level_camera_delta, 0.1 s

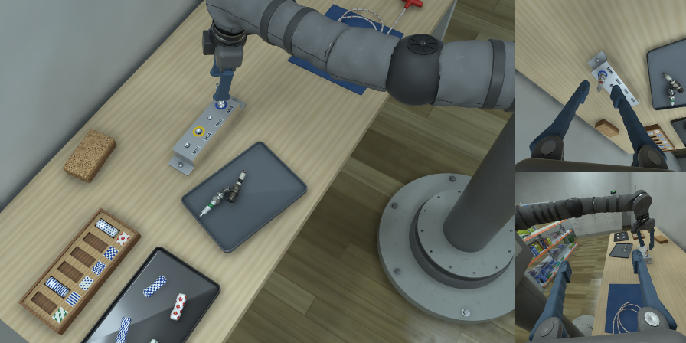R 258 680 925, -37 16 -91, -92 4 38, 124. L -123 875 704, -21 98 8, 13 11 -99, 45. Camera 990, -5 87 49, 100 5 0

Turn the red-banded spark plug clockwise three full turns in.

R500500500 L514470494509481506500
